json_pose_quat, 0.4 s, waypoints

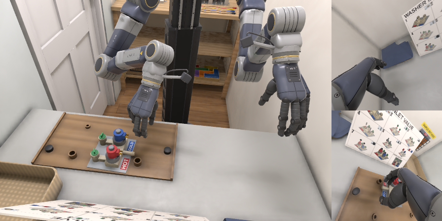R 453 -240 122, 1 0 -100, 83 -56 1, 43, tips 15 18 124, 24 76 126, 6 75 125, -10 40 63, -21 39 59. L 582 81 256, 1 -1 -100, -100 2 -1, 96, tips 15 12 123, 21 -106 124, 4 -106 125, -13 -107 122, -28 -104 102. Base. Camera 965 -286 657, -73 15 -67, 17 99 4
{"right": {"position": [0.453, -0.240, 0.122], "rotation": [0.002, 0.883, 0.469, 0.002], "gripper": 0.043, "thumb": [0.015, 0.018, 0.124], "index": [0.024, 0.076, 0.126], "middle": [0.006, 0.075, 0.125], "ring": [-0.010, 0.040, 0.063], "little": [-0.021, 0.039, 0.059]}, "left": {"position": [0.582, 0.081, 0.256], "rotation": [0.000, -0.699, 0.715, -0.010], "gripper": 0.096, "thumb": [0.015, 0.012, 0.123], "index": [0.021, -0.106, 0.124], "middle": [0.004, -0.106, 0.125], "ring": [-0.013, -0.107, 0.122], "little": [-0.028, -0.104, 0.102]}, "base": [0.000, 0.000, 0.000]}

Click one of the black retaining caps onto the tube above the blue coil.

{"right": {"position": [0.474, -0.173, 0.074], "rotation": [-0.002, 0.831, 0.556, 0.001], "index": [0.024, 0.077, 0.126], "ring": [-0.010, 0.040, 0.066]}}
